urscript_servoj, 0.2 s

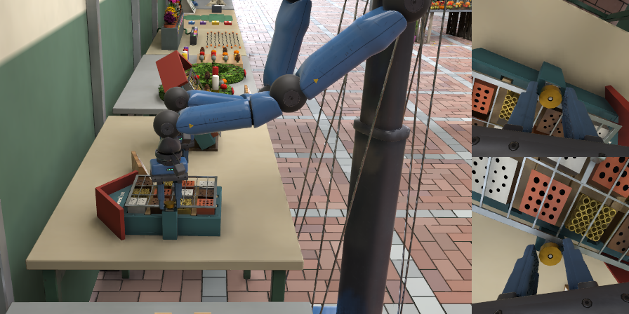R joints 7 6 97 0 -103 81, 470 -263 109, 0 0 -100, 100 4 0, 34. L joints -28 43 38 0 -82 -80, 594 -61 109, 0 0 -100, 95 -32 0, 34. Torso joints 831. Base. Camera 1204 1223 797, -50 -79 -36, -85 53 2
servoj([0.1193, 0.1036, 1.6906, -0.0036, -1.7923, 1.4080]) # right
rq_move(162) # right
servoj([-0.4921, 0.7558, 0.6659, 0.0030, -1.4229, -1.4017]) # left
rq_move(163) # left
set_torso([0.831])
set_base([0.000, 0.000, 0.0000])

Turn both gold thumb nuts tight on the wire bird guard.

servoj([0.1200, 0.1029, 1.6907, -0.0024, -1.7904, 0.9277]) # right
servoj([-0.4925, 0.7473, 0.6843, 0.0033, -1.4314, -0.9214]) # left
set_base([0.000, 0.000, 0.0003])
